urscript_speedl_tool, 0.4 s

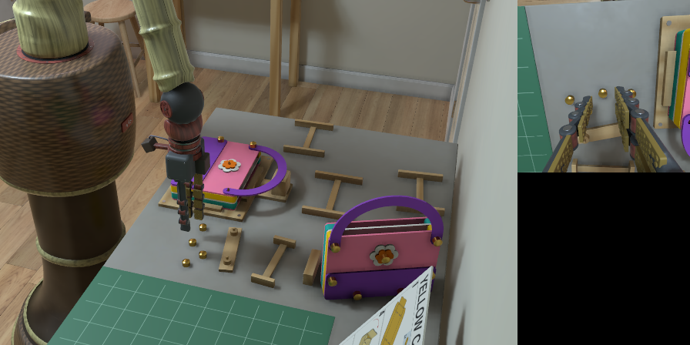R -148 896 1123, -1 100 0, 29 0 96, 34. Base. Camera 973, 0 57 82, 100 0 0

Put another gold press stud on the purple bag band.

speedl(in_tool([-0.009, -0.004, 0.036, 0.00, 0.00, 0.00]), a=5)
rq_move(190)
set_base([0.000, 0.000, 0.000])
